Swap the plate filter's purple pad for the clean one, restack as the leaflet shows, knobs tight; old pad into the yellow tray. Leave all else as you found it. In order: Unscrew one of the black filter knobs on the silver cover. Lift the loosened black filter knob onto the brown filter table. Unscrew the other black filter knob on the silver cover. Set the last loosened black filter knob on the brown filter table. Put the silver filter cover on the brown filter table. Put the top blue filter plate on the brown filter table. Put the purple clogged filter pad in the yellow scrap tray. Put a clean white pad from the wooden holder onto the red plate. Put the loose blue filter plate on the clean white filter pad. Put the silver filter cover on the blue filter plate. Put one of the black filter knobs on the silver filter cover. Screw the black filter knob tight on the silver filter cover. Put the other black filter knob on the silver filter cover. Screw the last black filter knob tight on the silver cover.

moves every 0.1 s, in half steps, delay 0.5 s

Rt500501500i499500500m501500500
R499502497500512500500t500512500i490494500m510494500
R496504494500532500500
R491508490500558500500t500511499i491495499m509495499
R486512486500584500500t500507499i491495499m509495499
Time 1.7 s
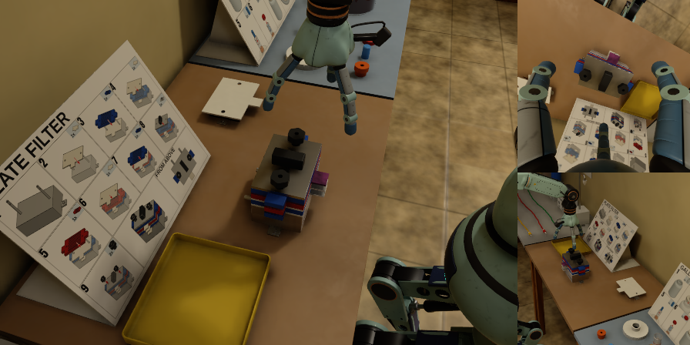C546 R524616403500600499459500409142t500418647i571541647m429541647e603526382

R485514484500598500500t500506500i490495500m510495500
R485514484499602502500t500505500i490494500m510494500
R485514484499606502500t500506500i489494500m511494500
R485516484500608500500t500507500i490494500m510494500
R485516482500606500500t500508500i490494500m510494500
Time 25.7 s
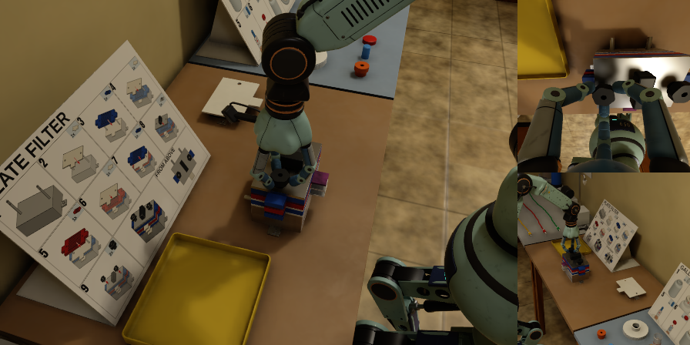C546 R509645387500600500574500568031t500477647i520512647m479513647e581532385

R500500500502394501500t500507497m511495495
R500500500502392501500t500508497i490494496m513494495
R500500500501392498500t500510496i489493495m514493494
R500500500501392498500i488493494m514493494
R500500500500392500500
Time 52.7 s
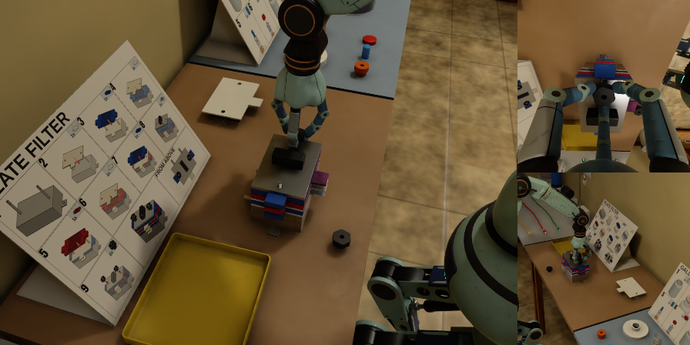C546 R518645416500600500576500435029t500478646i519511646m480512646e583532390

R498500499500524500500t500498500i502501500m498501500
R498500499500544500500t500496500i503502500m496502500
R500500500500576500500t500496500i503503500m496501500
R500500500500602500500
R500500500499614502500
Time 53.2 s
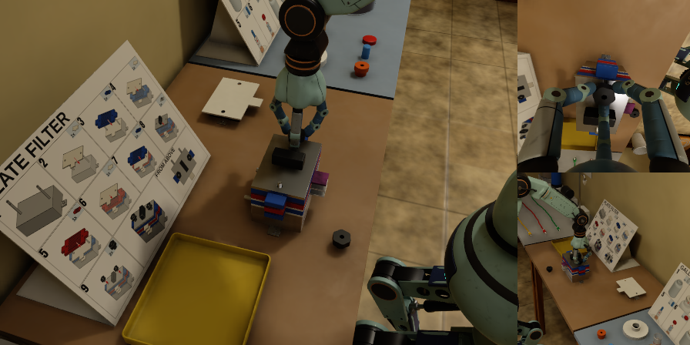C546 R518645416500600500578500437029t500478646i520511646m480512646e584532389

R500500500499616502500t500499500
R500500500498618499500t500499500i501500500
R500500500498616499500t500499500
R500500500500616500500t500499500
R500500500500616500500
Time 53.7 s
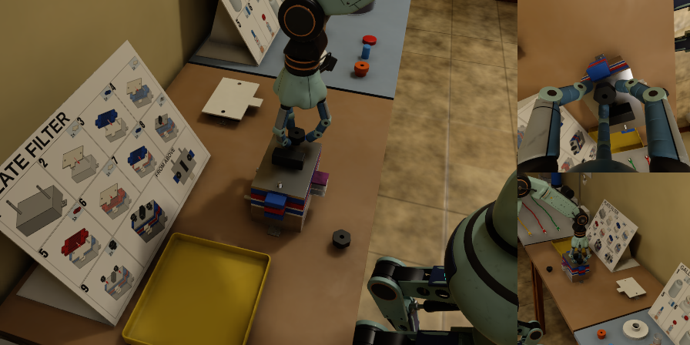C546 R518645416500600500522500403039t500473646i524514647m476514647e583532389

R500500500499618502500
R500500500499616502500
R502500501500616500500
R500500500500616500500
R500500500499616502500
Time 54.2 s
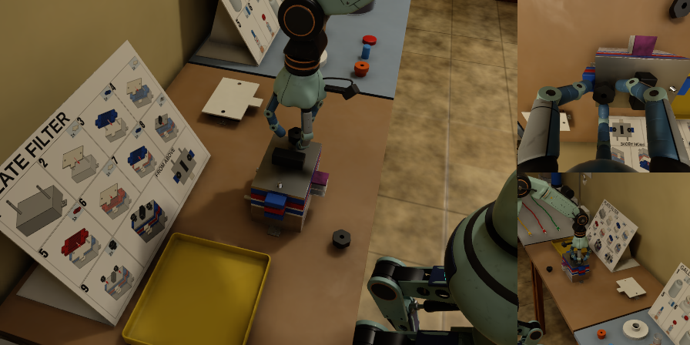C546 R518645416500600500422500438040t500472646i525514647m476514647e583532389

R500500500499618502500
R500500500497616501500
R500500500497618501500
R500500500500618500500
R500500500500616500500
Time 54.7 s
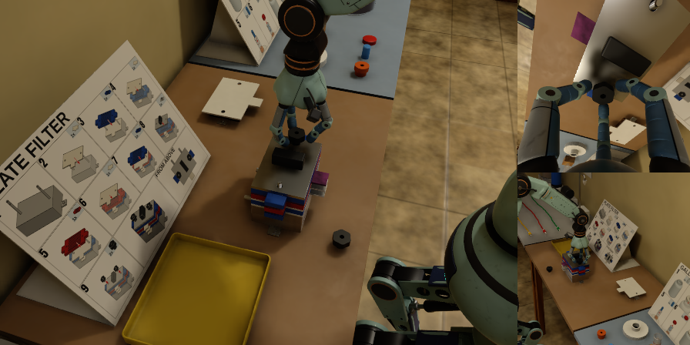C546 R518645416500600500410500543041t500472646i525514647m476514647e583532389

R500500500500618500500
R500500500500618500500
R500500500499616502500
R500500500499610502500t500504500i495497500m505497500
R500500500500584500500
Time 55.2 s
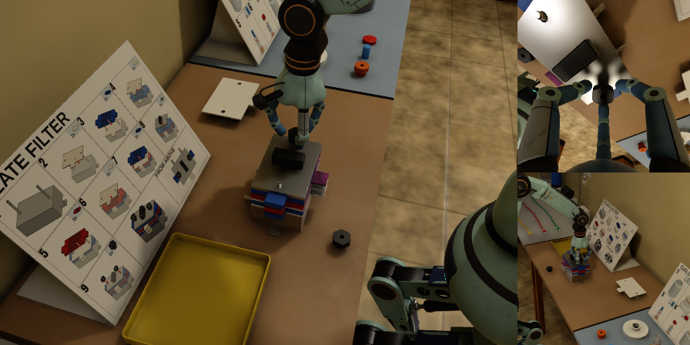C546 R518645416500600500499500600041t500472646i525514647m476514647e584532389

R500500500500552500500t500504500i495497500
R500500500500524500500t500504500i495497499m500500499
R500500500500502500500t500504500i495497499m500500499
R498500499500486500500t500502500i499500499
R500500500500476500500t500503499i495497498m507495498
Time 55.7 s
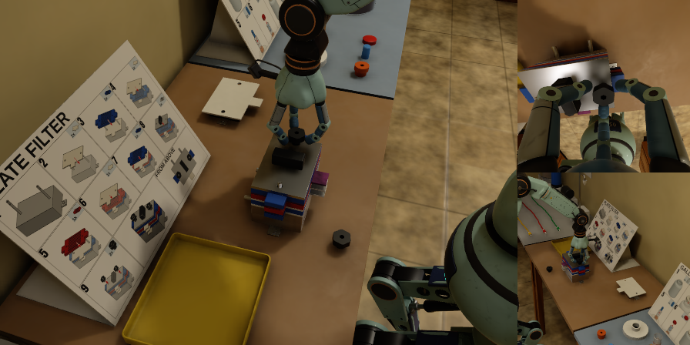C546 R518645416500600500587500550037t500473646i523513647m477513647e584532389

R500500500500462500500t500505498i491494496m512493496
R500500500500448500500t500506497i490493495m513493495
R500500500500426500500m512495495
R500500500500404500500
R500500500502394501500t500507497m512495495
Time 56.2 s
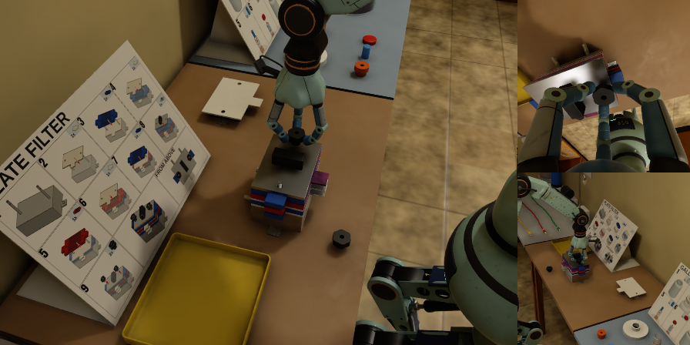C546 R518645416500600500591500541032t500477647i520512647m478513647e584532389

R500498500502392501500t500509497i489493495m513494495
R500498500501392498500t500510496i487493494m514494494
R500500500501392498500i486492494m515494494
R500500500500392500500
R500498500500392500500i487492494
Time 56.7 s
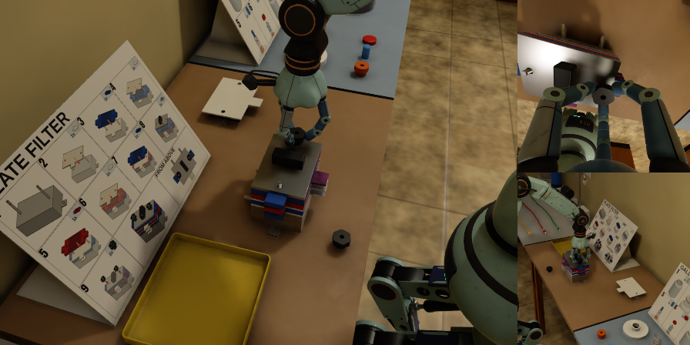C546 R518645416500600500544501590029t500477646i519511646m479511646e584532389

R499498502500392500500t500510496
R499500502501392498500
R499500502503390499500
R499498502500392500500
R499498502500392500500i485494493m513493494
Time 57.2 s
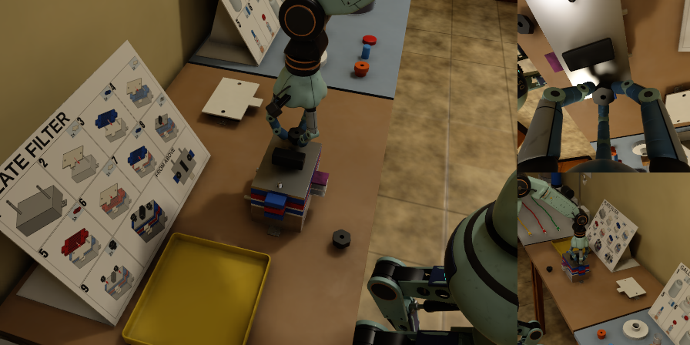C546 R518645416500600500446500584029t500477646i519510647m480511646e584532389

R499500502500392500500
R499500502502392501500
R499498502502394501500
R497498501501392498500
R497500501501390498500
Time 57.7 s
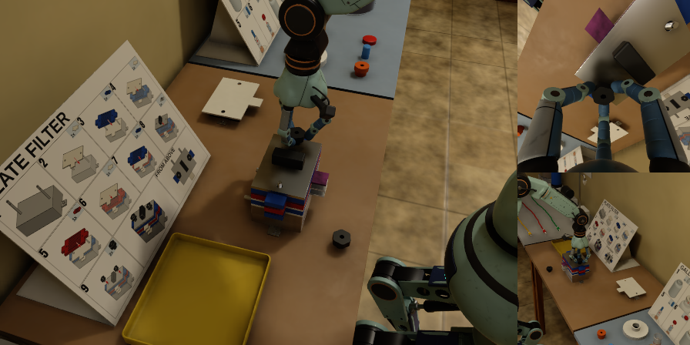C546 R518645416500600500400500497029t500477646i520509647m481512646e584532389

R497500501502392501500
R497498501502394501500
R497498501500392500500
R497500501500392500500
R497500501502392501500
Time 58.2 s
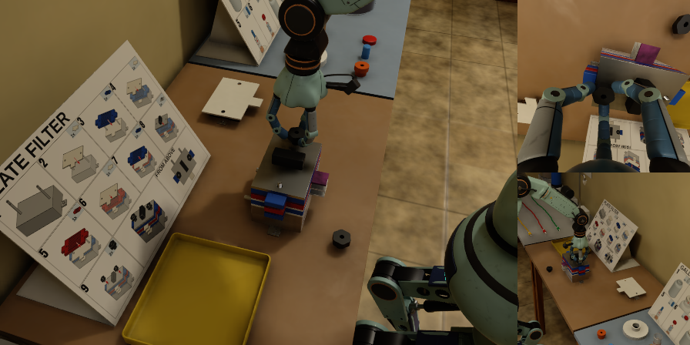C546 R518645416500600500452500412029t500477646i520510647m481512646e584532389

R497498501502400501500
R497498501500438500500
R498500499500478500500
hold
hold
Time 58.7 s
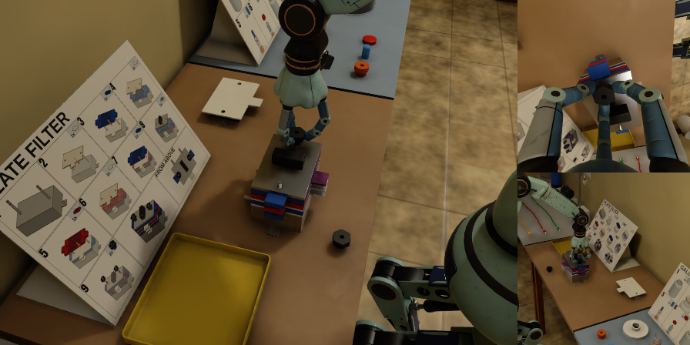C546 R518645416500600500550500413029t500478646i520511647m481512646e584532389

R498498499500504500500t500505498i492496497m507496497
R498498499500510500500t500501500i499500500m501500500
R498500499499524502500t500498500i502501500m498501500
R498500499499544502500t500496500i503502500m496502500
R500500500500574500500t500495500i503502500m496501500
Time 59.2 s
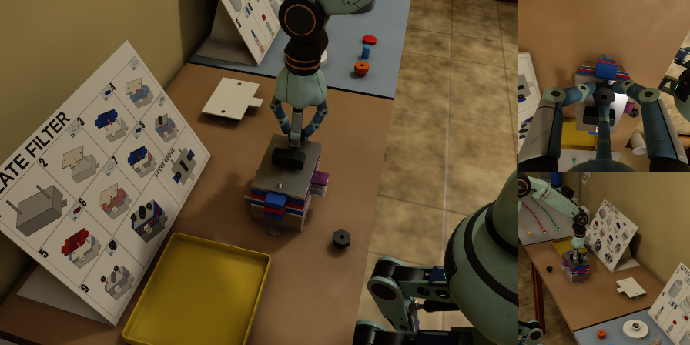C546 R518645416500600500579500438029t500478646i519511647m481512647e584532389

R500500500500602500500t500497500
R500500500500616500500
R500500500500616500500t500499500i501501499m499500500
R500500500500618500500m499500500
R500500500499616502500
